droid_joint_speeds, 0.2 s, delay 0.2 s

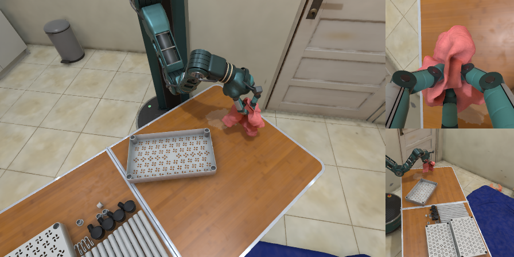R joints -36 38 108 54 -95 140, 407 412 851, 5 45 -89, 26 -87 -43, 4, tips 0 -11 153, 8 4 153, -10 6 153. Torso joints 439. Camera 904 305 1394, -58 -11 -81, -14 99 -3

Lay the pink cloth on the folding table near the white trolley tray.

[-0.11, 0.55, -1.19, 0.01, 0.30, -0.83, 1.00, 0.000, 0.000, 0.000, 0.000, 0.000, 0.000, 0.000, 0.000, 0.000, 0.000]
